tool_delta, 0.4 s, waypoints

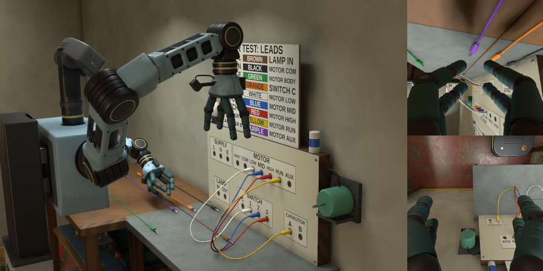R 47 247 1257, 0 100 0, -46 0 89, 112, tips 19 -66 131, 19 66 131, -19 66 131, -19 -66 131. L -163 619 1956, 52 64 -57, 74 1 68, 22, tips 19 19 131, 19 -19 131, -19 -19 131, -19 19 131. Base. Camera 691, -1 20 98, 100 3 0

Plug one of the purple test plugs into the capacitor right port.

R500500500500500500500i500500500m500500500r500500500 L508501554501500501499t500499500i500501500m500501500r500499500 B500500500
